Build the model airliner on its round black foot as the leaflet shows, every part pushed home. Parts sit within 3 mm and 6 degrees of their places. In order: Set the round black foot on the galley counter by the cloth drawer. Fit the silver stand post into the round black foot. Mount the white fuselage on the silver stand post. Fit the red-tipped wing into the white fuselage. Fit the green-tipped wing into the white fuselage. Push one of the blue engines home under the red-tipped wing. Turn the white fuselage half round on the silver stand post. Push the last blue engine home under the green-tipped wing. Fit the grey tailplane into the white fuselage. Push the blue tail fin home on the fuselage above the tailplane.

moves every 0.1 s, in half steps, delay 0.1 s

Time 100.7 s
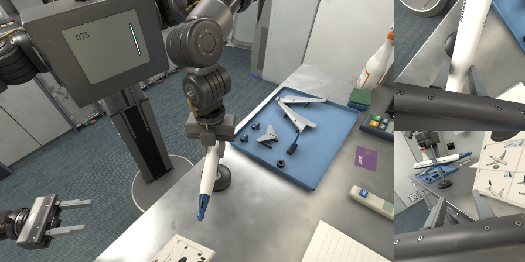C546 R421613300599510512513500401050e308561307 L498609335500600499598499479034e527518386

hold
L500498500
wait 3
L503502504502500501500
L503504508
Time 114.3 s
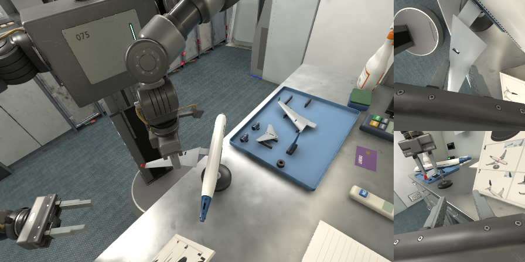C546 R421613300599510513513500401050e308561307 L471614335499600500523500403039e512518376

L507500499
hold
hold
hold
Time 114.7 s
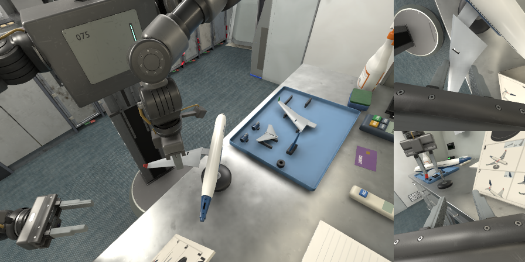C546 R421613300599510512513500401050e308561307 L473614335499600500523500403039e512518376

L507498499
L515498497
L522500496
L524500497
L521500495
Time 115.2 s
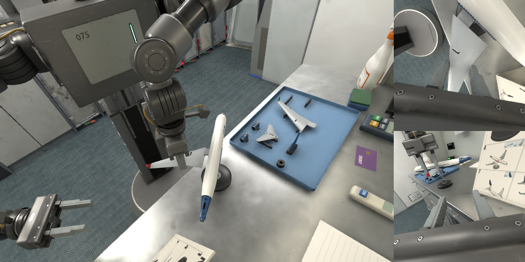C546 R421613300599510512513500401050e308561307 L476614335499600500523500403039e513518377

L517498498
hold
L504500500
hold
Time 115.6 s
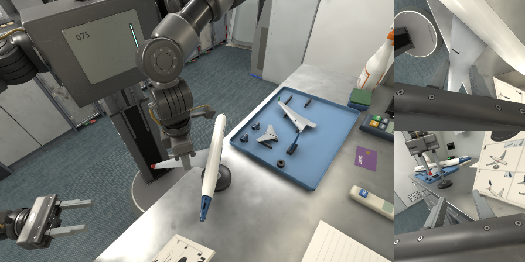C546 R421613300599510512513500401050e308561307 L479614334499600500523500403039e515518378

hold
hold
L502500501500500500517
hold
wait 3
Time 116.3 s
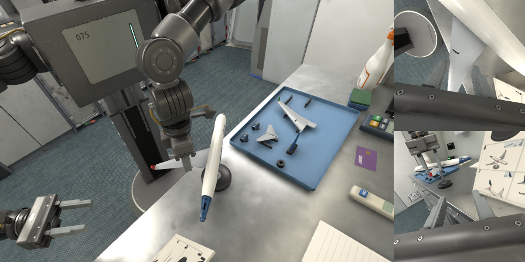C546 R421613300599510512513500401050e308561307 L479614334499600500523500403048e515518378

hold
L498492499
L498480499
L503462504500498500500
